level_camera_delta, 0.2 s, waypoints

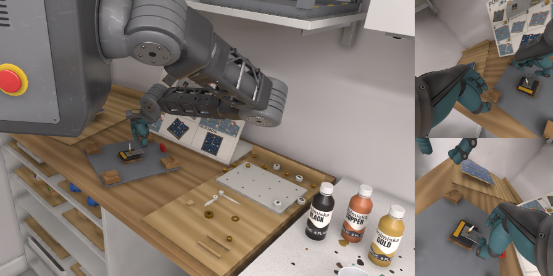R -194 568 1060, -2 100 0, -49 -1 87, 18, tips 16 24 106, 17 71 108, 6 44 68, -10 41 61. L -344 470 1014, 0 100 0, 2 0 -100, 30, tips 15 -24 124, 24 -69 125, 6 -69 125, -10 -40 66. Base. Camera 1522, 3 45 89, 100 -6 0

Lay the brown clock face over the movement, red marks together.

R500460500500499500499t500500500i500499500m500500506r500500505 L500500500500500500499t500500500i500500500m500500500r500501500 B500500500
